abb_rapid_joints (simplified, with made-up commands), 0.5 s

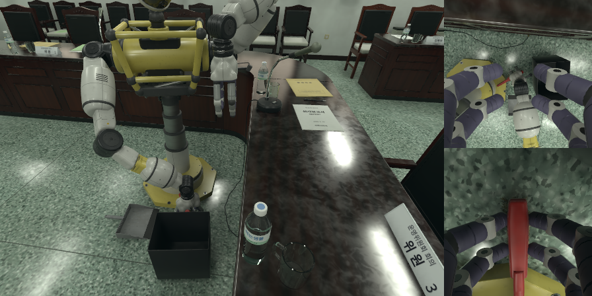R joints 56 -5 -125 66 -111 53 -21, 411 76 61, -9 -2 -100, 34 -94 -1, 30, tips 29 -27 234, 29 28 233, -29 28 234, -29 -27 234. L joints -16 147 34 130 -47 64 46, 460 309 883, 1 7 -100, 98 -18 0, 50, tips 30 38 235, 29 -38 234, -29 -38 235, -29 38 235. Torso joints 399. Camera 1411 183 1359, -80 9 -59, 11 99 1
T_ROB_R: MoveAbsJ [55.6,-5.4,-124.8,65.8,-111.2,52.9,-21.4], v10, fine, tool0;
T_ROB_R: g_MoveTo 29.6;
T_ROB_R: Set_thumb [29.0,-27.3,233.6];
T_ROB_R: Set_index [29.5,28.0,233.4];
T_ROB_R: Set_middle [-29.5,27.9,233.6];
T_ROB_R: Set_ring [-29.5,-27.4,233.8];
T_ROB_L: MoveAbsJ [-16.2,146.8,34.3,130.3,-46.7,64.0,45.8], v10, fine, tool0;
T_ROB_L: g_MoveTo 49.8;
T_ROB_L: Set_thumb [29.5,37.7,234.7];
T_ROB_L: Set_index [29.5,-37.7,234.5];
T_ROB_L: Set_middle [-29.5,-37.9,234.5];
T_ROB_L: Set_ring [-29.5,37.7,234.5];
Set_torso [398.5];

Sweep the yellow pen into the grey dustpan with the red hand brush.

T_ROB_R: MoveAbsJ [57.5,0.4,-126.0,72.5,-112.9,52.2,-20.9], v150, fine, tool0;
T_ROB_R: g_MoveTo 14.8;
T_ROB_R: Set_thumb [29.0,-10.4,227.0];
T_ROB_R: Set_index [29.5,2.2,223.7];
T_ROB_R: Set_middle [-29.5,1.9,223.1];
T_ROB_R: Set_ring [-29.5,-1.4,223.3];
T_ROB_L: g_MoveTo 50.1;
T_ROB_L: Set_thumb [29.5,38.2,234.6];
T_ROB_L: Set_index [29.5,-37.9,234.5];
T_ROB_L: Set_middle [-29.5,-38.0,234.5];
T_ROB_L: Set_ring [-29.5,38.5,234.4];
